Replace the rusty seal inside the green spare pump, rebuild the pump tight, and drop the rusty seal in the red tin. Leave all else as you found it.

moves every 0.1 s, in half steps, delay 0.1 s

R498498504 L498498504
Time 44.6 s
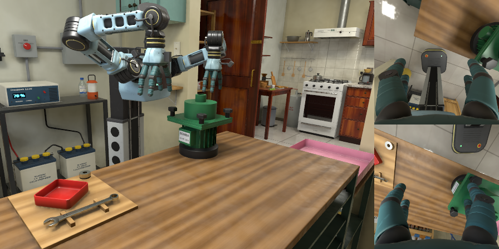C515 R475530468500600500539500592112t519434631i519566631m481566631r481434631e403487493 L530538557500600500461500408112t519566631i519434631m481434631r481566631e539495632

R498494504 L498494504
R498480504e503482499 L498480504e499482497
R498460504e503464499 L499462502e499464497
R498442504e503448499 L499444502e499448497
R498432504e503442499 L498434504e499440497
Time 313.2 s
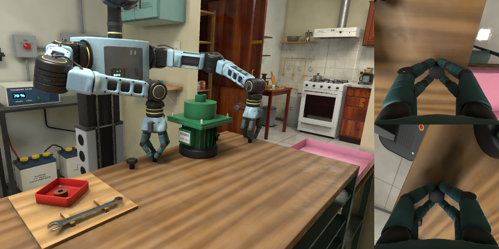C515 R473587469500600500598500479005t519491632i519512632m481510632r481488632e406517435 L573587532500600500568500574003t519509632i519489632m481487632r481513632e531510593

R498496501i500492496m500491496r500509497 L497496500m500506499
R498476501t499506498i500491497r500509497 L496474498m500507500
R498448504500498500500t499505498i500492497e502472496 L491448492500498500500
R504408515500490500500 L470416468498492501500t499496498m500504498r500498499
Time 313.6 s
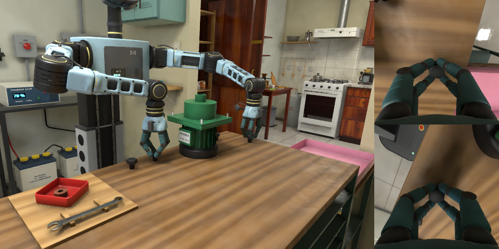C515 R473585469500600500598500479003t519491631i519511631m481510632r481490631e406517435 L572585532500600500568500574003t520507633i519488631m481489633r481514631e531509593

R512374527499478498500 L447394440498484501500t499492497i500507498m500508496r500493498
R525356547499462498500 L427382417500476500500t499492496i500508497m500509495r500492497
R535350562500448500500 L417380405500472500500
R542352577500438500500 L412380399500472500500
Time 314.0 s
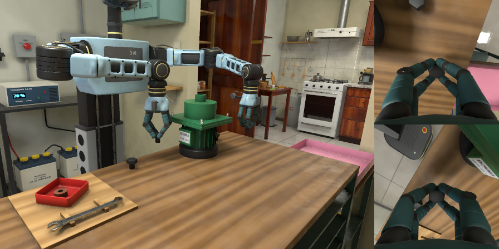C515 R476567474501600500600499492003t519491631i519511631m481510632r481490631e408509435 L565569523500600500561500579000t520506632i519489631m481489632r481512631e531504592

R547356583500432500500 L412382396500472500500r500495498
R548360588500430500500 L410382398501472502500e485446418
R547372586500432500500 L413386401501472502500
R535422570500446500500 L424402417500476500500
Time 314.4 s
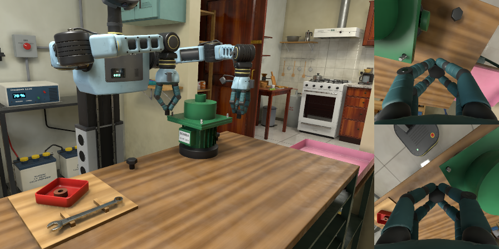C515 R484544486501600500596500527003t519491631i519511631m481510632r481490631e420500440 L552551507500600500548500588000t520506632i519489631m481489632r481511630e530497582

R524476550500462500500 L440426436500482500500
R513508528500478500500 L462454461498488501500
R506514513 L479476478498494501500
hold
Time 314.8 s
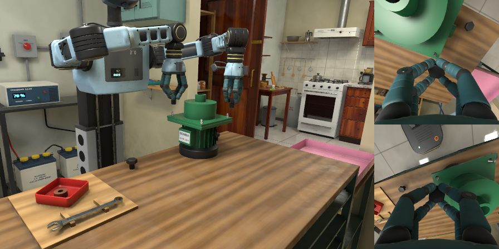C515 R488539494500600500588500547003t519491631i519511631m481510632r481490631e429495447 L543540497500600500539500592000t520506632i519489631m481489632r481511630e527490572

hold
hold
hold
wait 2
R491508508 L490508506
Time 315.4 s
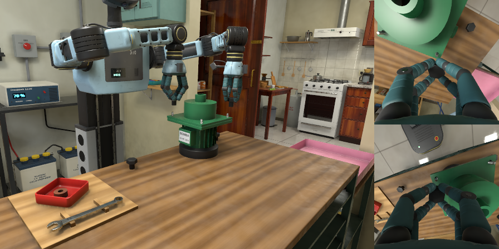C515 R488539494500600500588500548003t519491631i519511631m481510632r481490631e429496447 L543539496500600500539500592000t520506632i519489631m481489632r481511630e527490571

R486516514 L482516510
R486524517 L479524512
R489526515 L484526509
R494526508 L491526505
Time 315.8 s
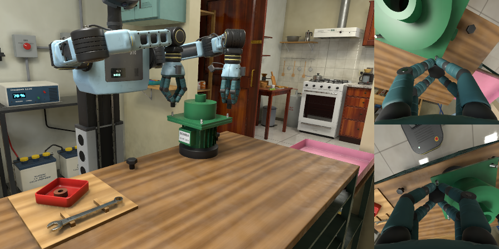C515 R487542496501600500588500548003t519491631i519511631m481510632r481490631e429497447 L541542497500600500539500592000t520506632i519489631m481489632r481511630e527491573

R495524504 L494524502
R497520500 L496520501
R497516500 L496514501
R497512500 L496510501
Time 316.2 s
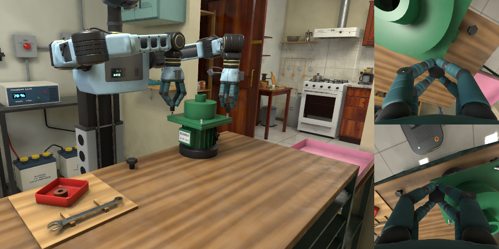C515 R487546497500600500588500548003t519491631i519511631m481510632r481490631e429499447 L540546498500600500539500592000t520506632i519489631m481489632r481511630e528492574

L497508500
R497504500 L497506500
hold
hold
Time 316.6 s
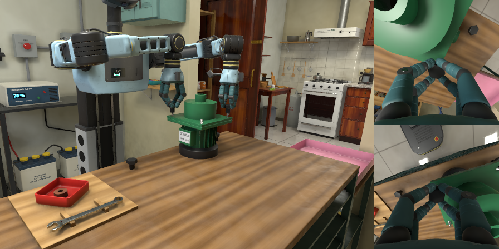C515 R487547497501600500588500548003t519491631i519511631m481510632r481490631e429499447 L540546498500600499539501592000t520506632i519490631m481490632r481511630e528493574

hold
R498500501
hold
hold
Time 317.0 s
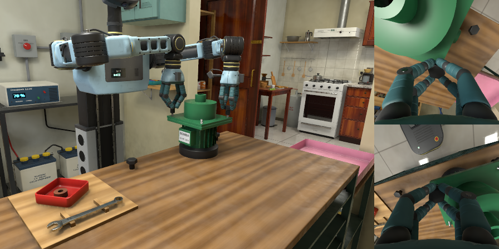C515 R487547497500600500588500548003t519491631i519511631m481510632r481490631e429500446 L540547497500600500539500592000t520506632i519490631m481490632r481511630e528493574

hold
L497498503
R496500501 L497496503
hold
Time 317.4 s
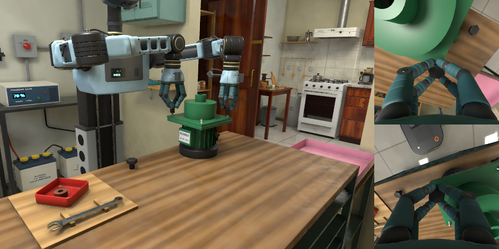C515 R487547497500600500588500548003t519491631i519511631m481510632r481490631e429500447 L540547498500600500539500592000t520506632i519490631m481490632r481511630e528493574

hold
L497498503
hold
hold
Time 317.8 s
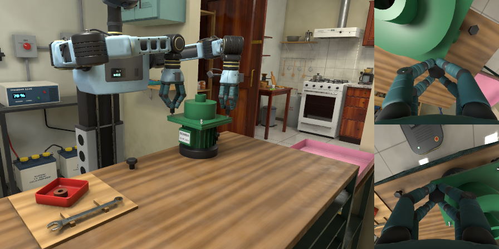C515 R487547497501600500588500548003t519491631i519511631m481510632r481490631e429500446 L540547498500600500539500592000t520506632i519490631m481490632r481512630e528493574

R497504503t500510496i500485494m500484493r500515494 L497504503t499488495i500514494m500516493r500488495
R497510503t500516492i500476487m500474486r500524487 L497510503t499482491i500523488m500526486r500478489
R497514503t499521488i500470481m500468479r500530480 L497514503t499478487i500530482m500532480r500472483
R497514500501508502500t499519489 L497514503502506499500
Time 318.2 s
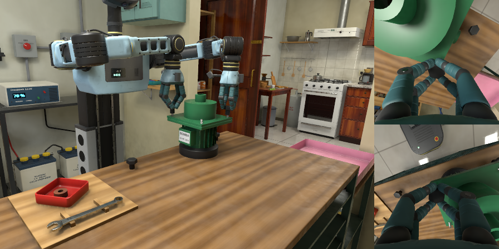C515 R487548497501600500588500548000t520494630i519509631m481508631r481492631e429500446 L540548498500600500539500592000t520503631i519490631m481491631r481510630e528493574

R496510501501546502500i500471482m500470480 L497510503502540499500
R496504501501592502500r500529481 L497504503502580499500i500529482
R496502501500632500500 L497500503500620500500
R494500502500654500500 L498500504500646500500
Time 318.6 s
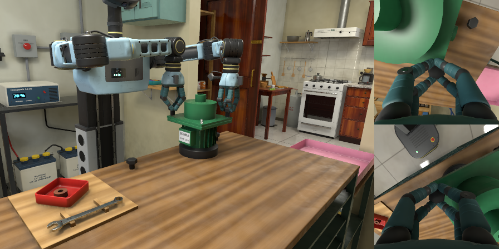C515 R487550497500600500597500522000t520495629i519509630m481507631r481493630e429501446 L540550497500600500559500581000t520502630i519491631m481493631r481509629e528494574

R494500502500664500500e496488498 L498500504500660500500
R494500502500666500500 L498500504500666500500e499504496
R496500501500668500500 L498500504500666500500
R496500501501668502500 L498500504500668500500
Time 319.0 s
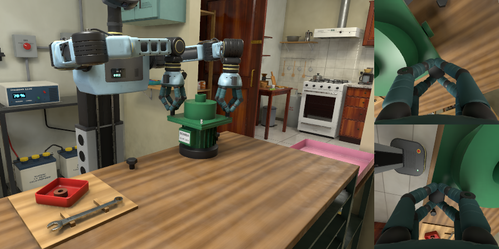C515 R487550497500600500581500441000t520495629i519509630m481507631r481493630e429499447 L540550497500600500599500511000t520502630i519491631m481493631r481509629e528496574

R496500501503668500500 L497500505500668497500
R496500501502668499500 L497500505500668497500
R496500501500668500500 L498500504499668498500
R496500501500668500500 L498500504500668500500
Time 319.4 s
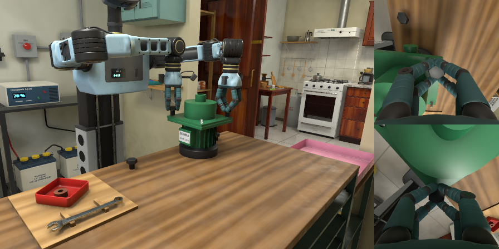C515 R487550497500600500504500400000t520495629i519508630m481507631r481493630e429498447 L540550497500600500571500429000t520502630i519491631m481493630r481509629e529496574

R496500501501668502500 L498500504500668500500
R496500501500668500500 L498500504502668499500
R496500501500668500500 L498500504502668499500
R496500501500668500500 L498500504502668499500
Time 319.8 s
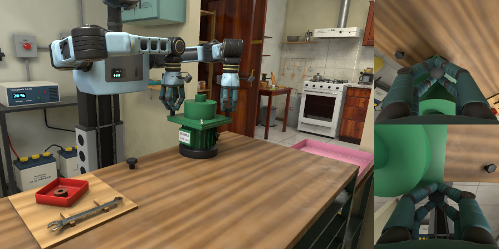C515 R487550497500600500425500434000t520495629i519508630m481507631r481492630e429496447 L540550497500600500489500401000t520502630i519491631m481494630r481509629e529498574

R496500501500666500500e498484501 L498500504500668500500e499500496
R496500501501666502500 L498500504500668500500
R496500501501668502500 L498500504500666500500
R496500501501668502500 L498500504500666500500
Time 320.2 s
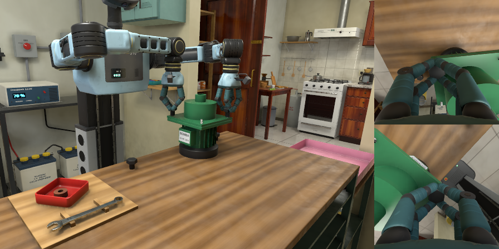C515 R487550497500600500401500517000t520495629i519508630m481507631r481492630e429494447 L540550497500600500416500446000t521502630i519491631m481494630r481509629e529498573

R494500500500668500500 L498500504500668500500
R494500500500668500500 L498500504500668500500
R493500501500668500500 L497500505500668500500
R493500501501668502500e498478504 L497500505500666500500
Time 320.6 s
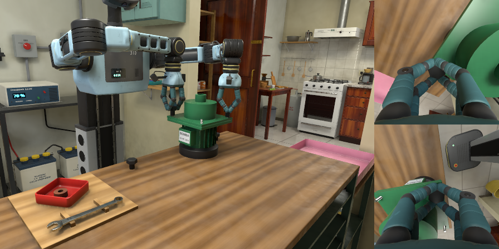C515 R487550497500600500451500587000t520495629i519508630m481507631r481492630e428492447 L540550497500600500405500532000t521502630i519491631m481494630r481509629e529499573

R493500501501664502500 L497500505500658500500
R493500501501654502500 L497500505500642500500
R493500501500612500500 L497500505500602500500
R494500502500566500500
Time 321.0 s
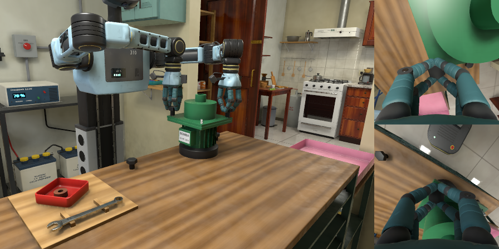C515 R487550497500600500534500594000t520495629i519508630m481507631r481492630e428488448 L540550497500600500459500591000t521502630i519491631m481494630r481509629e529499574

L497500505502526499500
hold
hold
hold
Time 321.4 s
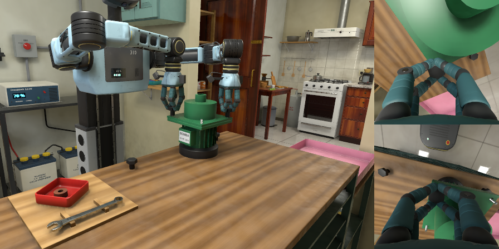C515 R487550497500600500552500586000t520495629i519508630m481507631r481492630e428487448 L540550497500600500475500597000t521502630i519491631m481494630r481509629e529500574

R494490502m500471481r500528482 L498490504500500500500m500527482r500474485
R494482502500494500500t499510494i500480488m500480487r500520488 L497480505500492500500t499490493i500521488m500519488r500482490
R494474502500458500500t499496499i500497497m500497496r500503497 L498472504500458500500t499505499i500504497m500501497r500497498
R494466502500416500500t499487501i500509500m500511500r500490500 L497466505500414500500t499516501i500492500m500489500r500508501
R494466502499374498500t499486502i500511501m500512501r500488501 L497466505499374498500t499517501i500490501m500487501r500511502
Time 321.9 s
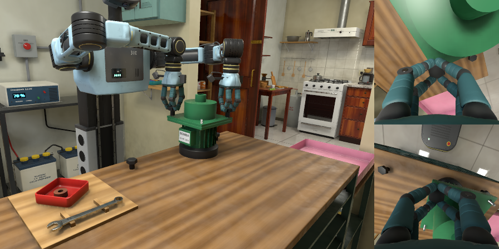C515 R487549497500600500543500590000t520493629i519510630m481508630r481491630e428487448 L540549497500600501466499594000t521505630i519490630m481492630r481509629e529500574

R494478502499352498500t499487502i500511501m500513501r500488501 L497476505499350498500t498515501i500489501m500487501r500512502e497486497
R497496500499340498500t499495501i500506501m500507501r500494501 L498494501500340500500t499506501i500494501m500493501r500506502e498492494
R502502496500336500500i500502500m500502500r500498500 L502500496500336500500t499500500i500498500m500498500
R500502497500334500500t500501500 L500502497500336500500
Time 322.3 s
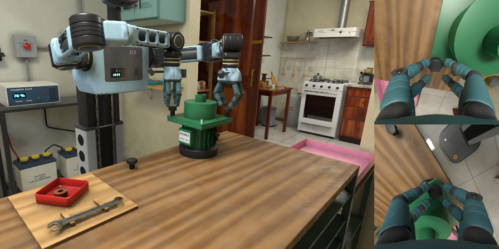C515 R486545497500600500468500595024t519480631i519520631m481520631r481480631e428489448 L540545498500600500410500543024t519521631i519480631m481480631r481520631e529497574

R497500500499334498500i500499500 L497500500500334500500r500499500
R497498503499334498500 L494498502500334500500
R497498503499334498500 L494498502500334500500e497490497
R497498500497334500500 L496498501500334500500
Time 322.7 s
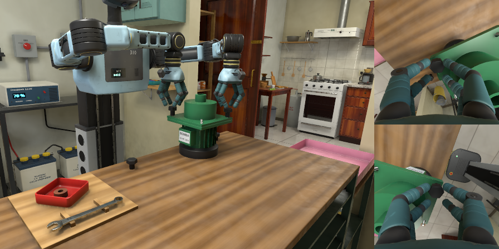C515 R487546497500600500406500534023t519481631i519519631m481520631r481481631e428492447 L540545498500600500410500457022t519519631i519481631m481481631r481519632e529497573

R497500500499334498500 L499498498500334500500
R497500500499334498500 L499498498500334500500
R497500500499334498500 L497498500500334500500
R498498501499334498500 L497498503500334500500
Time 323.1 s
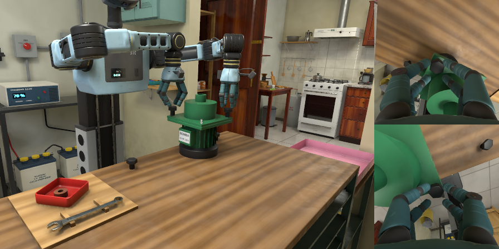C515 R487546497500600500414500449022t519481631i519519631m481519631r481481631e429495447 L540545498499600500477500403022t519519631i519481631m481481631r481519631e528495573

R498498501499334498500 L497498503502334499500
R498500501500334500500 L498498501502334499500
R497500500500334500500 L497500500500334500500
R497500500500332500500e501506502 L497500500500334500500e498488494
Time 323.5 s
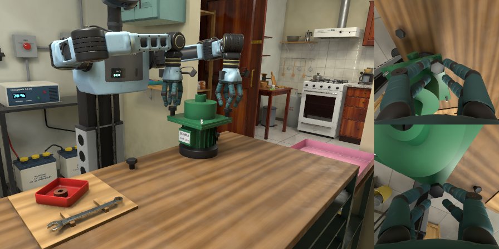C515 R487546497500600500486500401022t519481631i519519631m481519631r481481631e429497447 L540545498500600500561500421022t519519631i519481631m481481631r481519631e528495573

R497500500499332498500 L497498500500334500500
R497498500499334498500 L497498500500334500500
R497498500499336498500 L497498500500334500500
R497502500500340500500 L497502500500340500500
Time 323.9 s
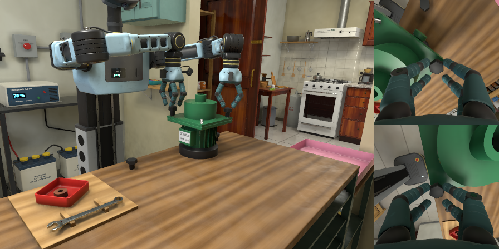C515 R487546497500600500569500427022t519481631i519519631m481519631r481481631e429498447 L540545498500600500600500498022t519519631i519481631m481481631r481519631e528493573

R498508501500354500500 L497508500500354500500
R498516501500394500500 L498516501500396500500
R498524501 L497522503500440500500
R496520501 L497520503
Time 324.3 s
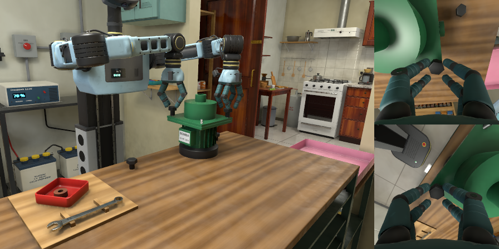C515 R487547497500600500600500492022t519481631i519519631m481519631r481481631e429500447 L540547497500600500576500565022t519519631i519481631m481481631r481519631e528492573

hold
R497504500
hold
hold
hold
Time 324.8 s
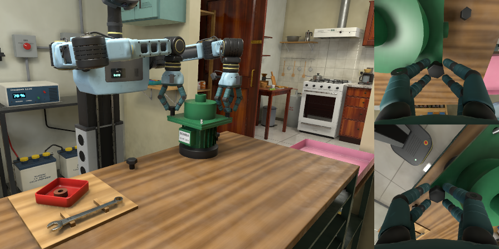C515 R487549497500600500600500498022t519481631i519519631m481519631r481481631e429502446 L540549498500600500572500570022t519519631i519481631m481481631r481519631e528493573

hold
hold
L499500498
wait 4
Rt500505500i500495500m500495500r500505500 L497498503500490500500t500495500i500505500m500504500r500494500
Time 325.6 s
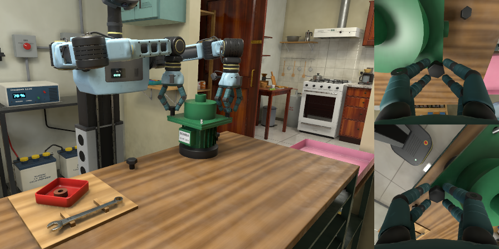C515 R487549497500600500600500498022t519481631i519519631m481519631r481481631e429502446 L540549497500600500572500570022t519519631i519481631m481481631r481519631e528494573

R497500500500504500500 L497498503500480500500
R499500498500506500500t500505500i500495500m500495500 L497498503500470500500t500495500i500505500m500504500r500494499
R499500498500514500500t500505500i500495500m500495500r500505500 L497498500500474500500t500495500i500505500m500504500r500494499
R498498501500546500500t500505500i500495500m500495500r500505500 L497498500500508500500t500495500i500505500m500504500r500494500
